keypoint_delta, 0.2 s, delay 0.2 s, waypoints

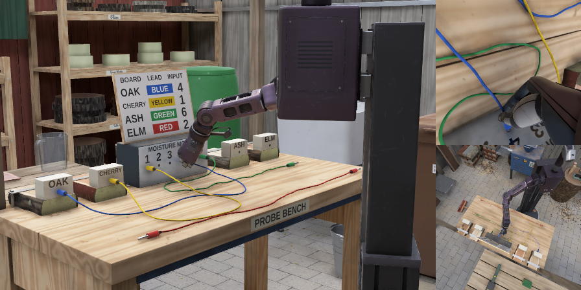R -84 415 1885, -11 54 83, -48 70 -52, 0, tips 13 32 105, 13 49 106, 6 37 62, -8 34 55, -18 32 50. Base. Camera 478, 0 19 98, 100 0 0

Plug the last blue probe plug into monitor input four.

R498499504498501498498502498t502516493i504480492m500500497r500500497l500500498 B500500500
